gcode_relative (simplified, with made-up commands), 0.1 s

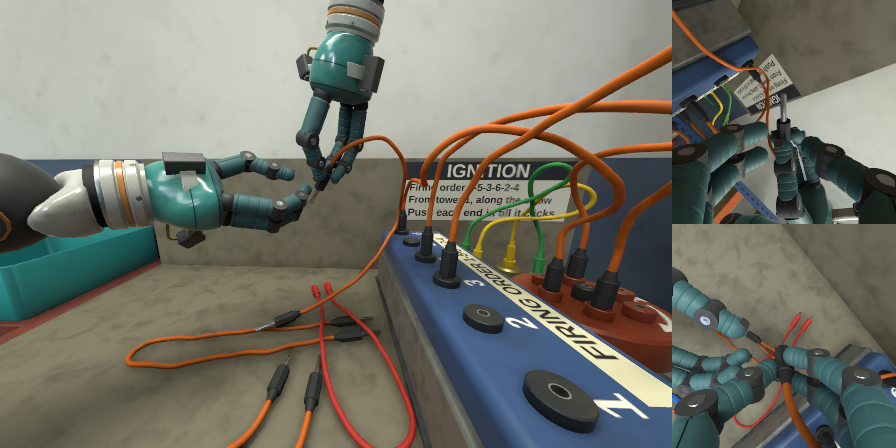R 523 -18 1071, 26 18 -95, 72 -69 6, 4, tips 0 -13 145, 12 8 146, -12 8 147. L 505 30 1050, 57 -82 1, 64 45 63, 26, tips 0 23 145, 12 -21 146, -12 -21 146. Base. Head -4 13. Camera 201 -7 1070, 97 -7 -23, -7 -100 0

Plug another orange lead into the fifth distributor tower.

T1 G91 G1 X2.9 Y-2.3 Z-0.2 A0.0 B0.0 C0.0 S0.0
T2 G91 G1 X-1.4 Y2.1 Z-1.1 A0.5 B0.2 C0.0 S26.5
T2 M100 (index) 0.0 -1.4 0.0
T2 M100 (middle) 0.0 -1.9 -0.2
